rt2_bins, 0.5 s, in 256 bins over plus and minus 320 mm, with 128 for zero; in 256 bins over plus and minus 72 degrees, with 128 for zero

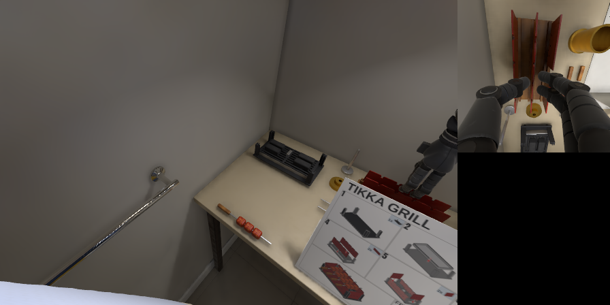R 766 -262 125, -6 2 -100, -98 17 6, 13, tips 0 -19 177, 15 17 179, -15 17 178. Base. Camera 128 35 661, 63 37 -69, 50 -87 -1

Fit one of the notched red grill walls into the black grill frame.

0 128 127 128 128 128 129 233 128 128 128 128 128 128 128 128 128 128 128 128
